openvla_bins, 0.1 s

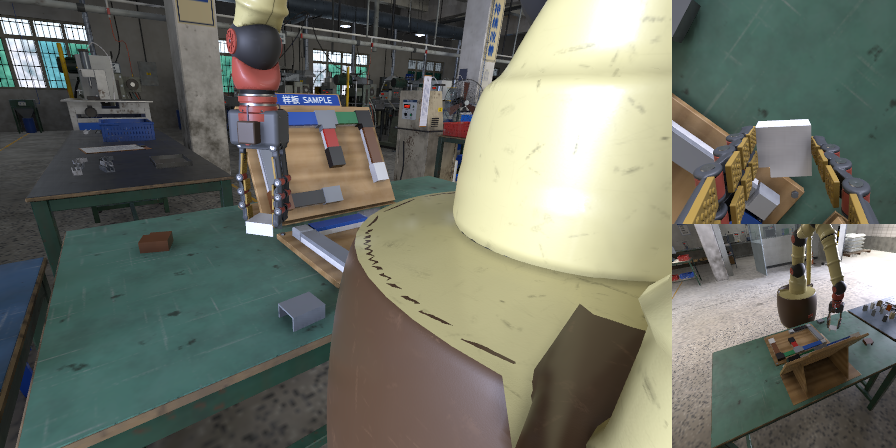R -136 -25 626, -3 94 35, -96 -12 24, 53. Base. Camera 307, 2 -93 -36

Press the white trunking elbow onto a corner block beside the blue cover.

137 125 139 128 150 137 85 128 128 128
